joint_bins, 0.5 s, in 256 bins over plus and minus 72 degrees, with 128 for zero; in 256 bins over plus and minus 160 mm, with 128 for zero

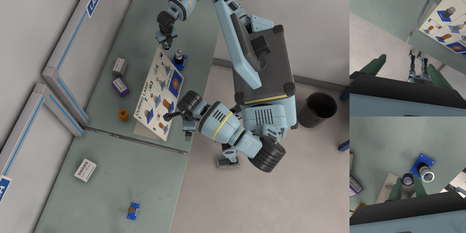R joints 134 57 -111 105 -79 84 109, 485 -314 163, 0 1 -100, -89 -45 -1, 29. L joints 8 140 39 104 140 -90 39, 393 272 399, 0 0 -100, 0 -100 0, 110. Torso joints 443. Base. Camera 448 722 1521, 0 -40 -92, -100 1 0

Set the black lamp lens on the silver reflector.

129 143 128 155 123 130 141 51 128 128 128 128 128 128 128 255 128 128 128 128
